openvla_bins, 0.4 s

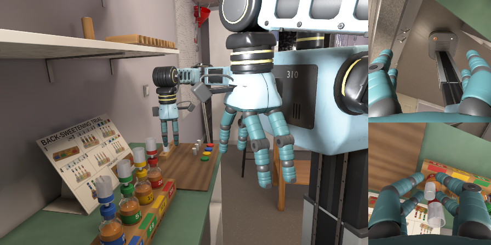R -46 63 834, 6 97 25, 7 25 -97, 17, tips 18 -17 131, 19 17 131, -19 17 131, -19 -17 131. L 106 56 378, 6 97 24, -26 -22 94, 112, tips 19 66 131, 19 -66 131, -19 -66 131, -19 66 131. Base. Camera 485, -6 -97 -25

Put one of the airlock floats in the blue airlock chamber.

106 118 56 128 128 128 40 128 128 128 128 128 128 128 128 128 128 129 128 128 128 127 128 128 128 255 128 128 128 128 128 128 128 128 128 128 128 128 128 128 128
